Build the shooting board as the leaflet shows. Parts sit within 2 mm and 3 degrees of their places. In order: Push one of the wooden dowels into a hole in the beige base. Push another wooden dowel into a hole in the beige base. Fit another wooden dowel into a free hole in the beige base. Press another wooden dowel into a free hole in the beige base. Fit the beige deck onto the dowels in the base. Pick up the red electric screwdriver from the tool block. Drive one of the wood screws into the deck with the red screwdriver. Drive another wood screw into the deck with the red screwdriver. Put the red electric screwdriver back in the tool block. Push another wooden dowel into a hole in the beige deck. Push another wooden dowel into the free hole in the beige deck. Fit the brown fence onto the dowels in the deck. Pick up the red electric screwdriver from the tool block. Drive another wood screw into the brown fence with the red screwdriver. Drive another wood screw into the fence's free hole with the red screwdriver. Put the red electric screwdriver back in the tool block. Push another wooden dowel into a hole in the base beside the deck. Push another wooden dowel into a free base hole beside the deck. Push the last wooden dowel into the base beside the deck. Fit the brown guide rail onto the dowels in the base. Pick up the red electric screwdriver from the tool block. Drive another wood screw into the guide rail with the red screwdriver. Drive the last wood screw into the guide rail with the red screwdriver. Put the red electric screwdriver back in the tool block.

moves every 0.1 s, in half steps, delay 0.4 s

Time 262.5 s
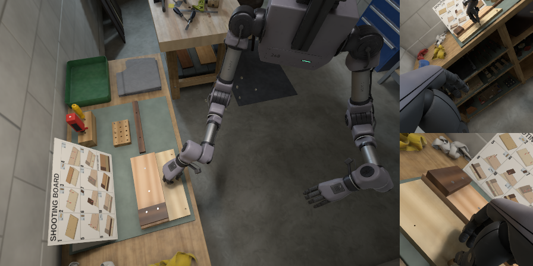C561 R478762333500600500412500452015t515532625i522561625m505561625r489541563l473538558e534712419 L636737311500600500597500524088t515505624i525402626m505402625r485401622l462406607e688705385

R508530512t501501499
R508530512
R508528512t501501500
Rt501500501
hold
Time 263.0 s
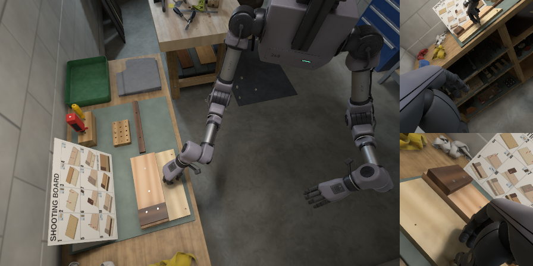C561 R478763333500600499412500452015t514532624i522561625m505561625r489540566l473537559e534712419 L636737311500600500597500524088t515505624i525402626m505402625r485401622l462406607e688704385

hold
R502508504t501498501
R499492499
R497470497t500497502
R494452500t499498501
R475452518t499500500
